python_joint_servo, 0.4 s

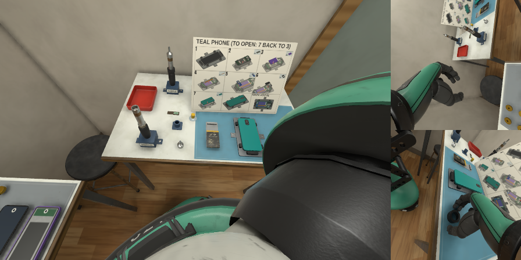R joints -43 11 70 111 86 -92 -83, 91 -509 814, 0 1 -100, 85 53 0, 49, tips 15 15 124, 23 78 125, 6 78 125, -10 41 66, -21 39 59. L joints 54 87 -29 114 111 -67 -58, 457 311 1115, 41 9 -91, -24 97 -1, 32, tips 15 -23 124, 24 -70 125, 6 -71 125, -10 -40 66, -21 -39 59. Torso joints 268. Base. Head -32 51. Camera 105 -39 1310, 45 -33 -83, -53 -85 5
right.servo_j([-0.758, 0.190, 1.225, 1.934, 1.503, -1.605, -1.443])
right.gripper.move(0.049)
right.move_thumb(0.015, 0.015, 0.124)
right.move_index(0.023, 0.078, 0.125)
right.move_middle(0.006, 0.078, 0.125)
right.move_ring(-0.010, 0.041, 0.066)
right.move_little(-0.021, 0.039, 0.059)
left.servo_j([0.948, 1.520, -0.501, 1.995, 1.944, -1.178, -1.009])
left.gripper.move(0.032)
left.move_thumb(0.015, -0.023, 0.124)
left.move_index(0.024, -0.070, 0.125)
left.move_middle(0.006, -0.071, 0.125)
left.move_ring(-0.010, -0.040, 0.066)
left.move_little(-0.021, -0.039, 0.059)
torso.move(0.268)
base.move(0.000, 0.000, 0.000)
head.move(-0.557, 0.891)

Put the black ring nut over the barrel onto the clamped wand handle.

right.servo_j([-0.765, 0.184, 1.236, 1.943, 1.514, -1.613, -1.440])
right.gripper.move(0.048)
right.move_thumb(0.015, 0.017, 0.124)
right.move_middle(0.007, 0.080, 0.126)
right.move_little(-0.022, 0.039, 0.059)
left.servo_j([0.948, 1.522, -0.501, 1.995, 1.947, -1.177, -1.011])
left.gripper.move(0.033)
left.move_index(0.024, -0.071, 0.125)
left.move_ring(-0.010, -0.041, 0.065)
